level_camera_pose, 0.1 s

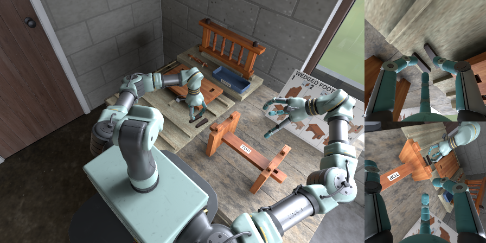R 368 672 589, -63 67 39, 29 -26 92, 87, tips 0 -102 136, 23 13 147, -22 13 146. L 92 911 786, 10 99 -11, -59 15 79, 38, tips 0 27 147, 23 -13 147, -23 -14 147. Base. Camera 1790, 2 78 63, 100 -2 0
R592668397437567539529474592087t500500500i500500500m500500500 L523728446510599489441515579038t500500500i500500500m500500500 B500500500

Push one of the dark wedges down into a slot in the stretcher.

Rt500501501 L522730448500600499441501581038
